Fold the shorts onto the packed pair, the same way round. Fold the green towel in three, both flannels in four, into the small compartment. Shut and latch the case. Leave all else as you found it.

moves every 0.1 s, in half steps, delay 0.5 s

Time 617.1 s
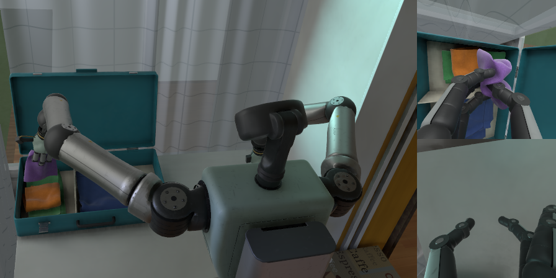C536 R588791594515598513527509404043t500469645i523600631m500530647r477601630e634682557 L377774567471594521475472593002t500508644i523506641m500489648r477507641e426686485

L503498499
L503500499
L503502499
L502502501
L503502504
L503506504502502501500
L502510505503502499500
L500514509503502499500
L501518512503504499500
L501524512503504499500
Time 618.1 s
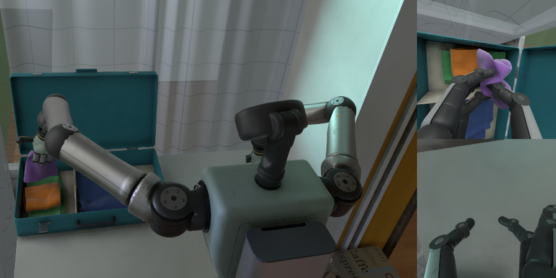C536 R588791594515598513527509404043t500469645i523600631m500530647r477601630e634682557 L377775567471594521475472593002t500508644i523506641m500489648r477507641e426687486

L500526509503504499500
L499528506504504500500
L500528504506502501500
L501530503506502501500
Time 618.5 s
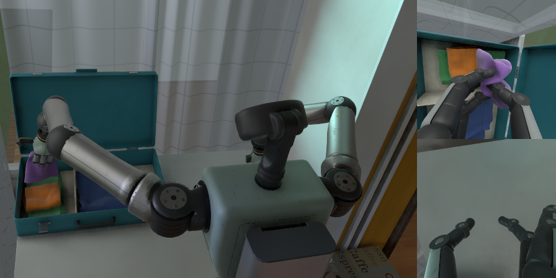C536 R588791594515598513527509404043t500469645i523600631m500530647r477601630e634682557 L377777569472594522475471592002t500508644i523506641m500489648r477507641e427688487

L502530501507502499500
L503530495505502498500
L504526486505500498500
L508524479505500498500
